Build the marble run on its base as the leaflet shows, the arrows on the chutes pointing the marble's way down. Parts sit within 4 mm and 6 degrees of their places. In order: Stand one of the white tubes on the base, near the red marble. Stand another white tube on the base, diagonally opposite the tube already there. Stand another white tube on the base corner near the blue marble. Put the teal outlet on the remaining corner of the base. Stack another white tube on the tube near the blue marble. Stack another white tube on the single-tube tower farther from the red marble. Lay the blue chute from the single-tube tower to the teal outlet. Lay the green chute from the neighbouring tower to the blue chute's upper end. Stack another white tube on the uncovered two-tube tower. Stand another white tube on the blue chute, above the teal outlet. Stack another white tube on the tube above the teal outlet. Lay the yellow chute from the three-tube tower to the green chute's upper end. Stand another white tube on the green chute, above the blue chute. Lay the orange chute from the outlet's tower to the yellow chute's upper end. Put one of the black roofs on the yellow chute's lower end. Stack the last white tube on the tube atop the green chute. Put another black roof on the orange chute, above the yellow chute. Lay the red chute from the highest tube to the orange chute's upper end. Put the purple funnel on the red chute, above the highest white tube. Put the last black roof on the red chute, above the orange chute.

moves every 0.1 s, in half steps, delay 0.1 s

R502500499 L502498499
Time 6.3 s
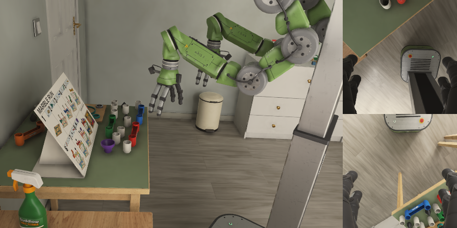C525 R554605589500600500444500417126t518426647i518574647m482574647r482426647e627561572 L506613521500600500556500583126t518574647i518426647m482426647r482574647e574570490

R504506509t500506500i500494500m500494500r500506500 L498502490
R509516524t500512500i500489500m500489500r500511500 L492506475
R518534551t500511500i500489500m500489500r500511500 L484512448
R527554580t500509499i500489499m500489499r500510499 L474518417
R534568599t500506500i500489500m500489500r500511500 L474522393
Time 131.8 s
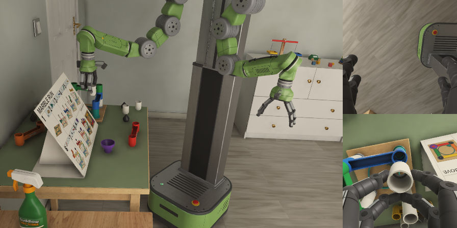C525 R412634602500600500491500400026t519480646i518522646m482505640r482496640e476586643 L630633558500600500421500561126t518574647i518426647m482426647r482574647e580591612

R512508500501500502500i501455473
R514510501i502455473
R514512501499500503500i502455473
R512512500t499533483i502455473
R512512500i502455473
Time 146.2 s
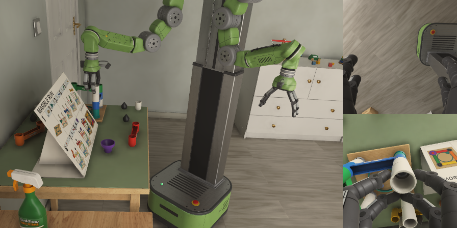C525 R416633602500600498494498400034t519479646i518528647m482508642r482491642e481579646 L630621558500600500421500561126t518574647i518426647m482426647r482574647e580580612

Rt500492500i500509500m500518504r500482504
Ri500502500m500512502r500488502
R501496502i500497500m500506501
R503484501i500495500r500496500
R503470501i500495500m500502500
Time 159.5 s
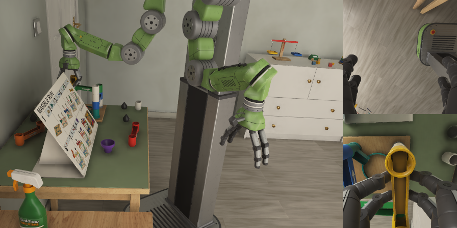C525 R388634610498600501400498492018t519484645i518518645m482517645r482483645e464584600 L568622459500600500443500582126t518574647i518426647m482426647r482574647e535579526

R506514503t500522489i500467482m500467482r500532483
R506504503t500508497i500488496m500488496r500512496
R503502503t500499500i500500501m500500501r500500501
Rt500499500i500501500m500501500r500499500
R504502501t500499500i500501500m500501500r500499500
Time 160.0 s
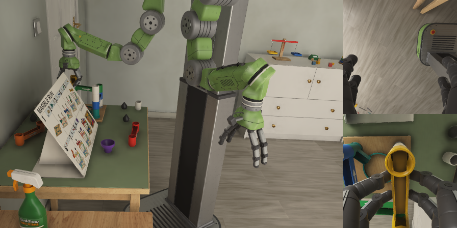C525 R388634610499600501400499492021t519482645i518519646m482519646r482482646e464584600 L567621459500600500443500582126t518574647i518426647m482426647r482574647e535580526

Rt500498499i500501499m500501499r500499499
Rt500494500i500504500m500505500r500495500
Rt500492501i500506500m500507500r500492500
Rt500495502i500505501m500506501r500493501
Rt500497502r500496501
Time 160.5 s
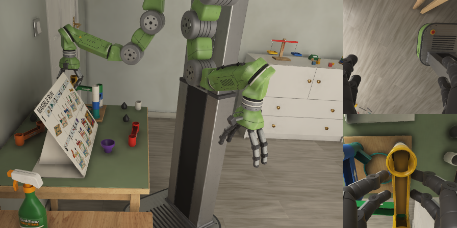C525 R388635610499600501400499492034t519475645i518525646m482525646r482476645e464584600 L567621459500600500443500582126t518574647i518426647m482426647r482574647e535580526

R500496500t500496501i500505501m500504501r500495501
R501480501t500495500i500505500m500504500
R501462501i500504500
R497446500500498500500r500498500
R493440499500490500500
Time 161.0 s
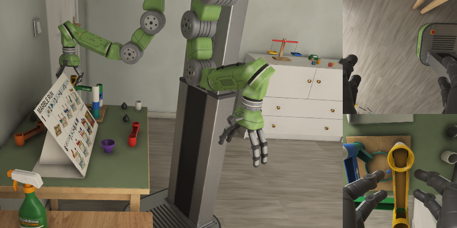C525 R388629610499600501400499492045t519469646i518530646m482530647r482470646e464583600 L567621459500600500443500582126t518574647i518426647m482426647r482574647e535580526

R482458499501466501500
R472482498501442501500
R466500498503428503500
R467506497504422504500
R472508498506420503500
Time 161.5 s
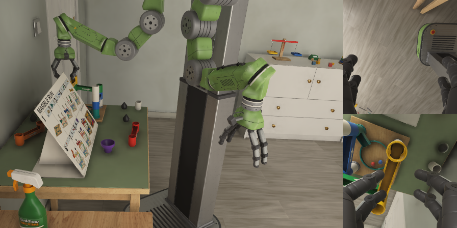C525 R383623610498600501409498458046t519469646i518531646m482531646r482469646e458580600 L567621459500600500443500582126t518574647i518426647m482426647r482574647e535580526

R474508498506420503500
R476508499506420503500
R479510499506420503500
R479512499507420504500
R480512498507420504500
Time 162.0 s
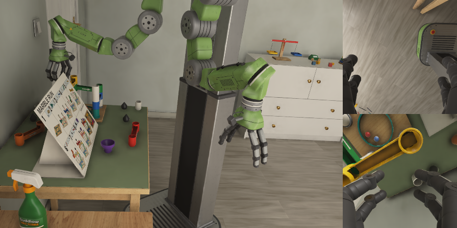C525 R375626609494600503465501406046t519469646i518531646m482531646r482469646e454579600 L567621459500600500443500582126t518574647i518426647m482426647r482574647e535580526

R480512498509420503500
R480512498509420503500
R482512496509422503500
R483512498511422503500
R483512498511420503500
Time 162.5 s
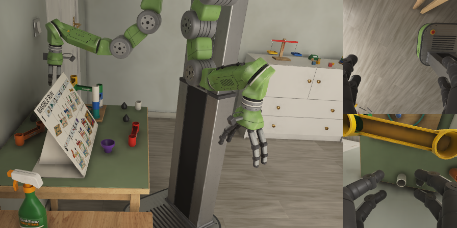C525 R370629608490599504528507404046t519469646i518531646m482531646r482469646e452578600 L567621459500600500443500582126t518574647i518426647m482426647r482574647e535580526

R486514498513420501500
R486514498513422501500
R486516498513422501500
R487516496513422501500
R489518495516420501500
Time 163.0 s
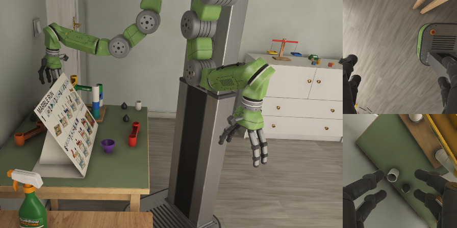C525 R364633608485599506587516453046t519469646i518531646m482531646r482469646e451577599 L567621459500600500443500582126t518574647i518426647m482426647r482574647e535580526

R489518495516420501500
R489518495516422501500
R489520495517422500500
R489522495517422500500
R489522495517422500500
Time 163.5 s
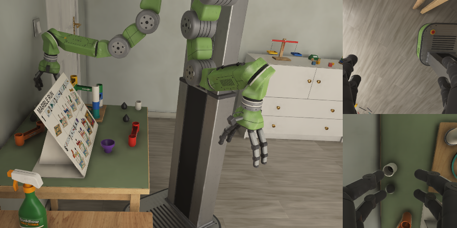C525 R361639606481598508596517522046t519469646i518531646m482531646r482469646e450577599 L567621459500600500443500582126t518574647i518426647m482426647r482574647e535580526

R489524495517422500500
R487528493520422499500
R486532492520424499500
R483536489520428499500
R481538488517434500500
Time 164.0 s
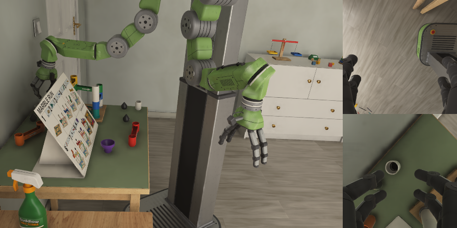C525 R356646604476597509559507580046t519469646i518531646m482531646r482469646e448577598 L567621459500600500443500582126t518574647i518426647m482426647r482574647e535580526

R484538491511454500500
R487528493506476500500
R493514496
R499504499501498501500
hold
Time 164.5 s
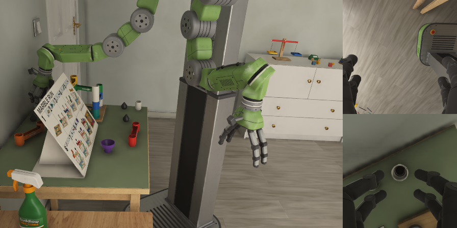C525 R353654602475596509534500594046t519469646i518531646m482531646r482469646e444576597 L567621459500600500443500582126t518574647i518426647m482426647r482574647e535580526

hold
hold
hold
R503520500
R503544500
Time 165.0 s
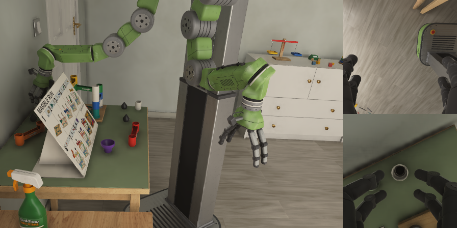C525 R353654602474596510534500594046t519469646i518531646m482531646r482469646e444576597 L567621459500600500443500582126t518574647i518426647m482426647r482574647e535580526

R503556500
R501552501
R503538500
R503522500
R503510500
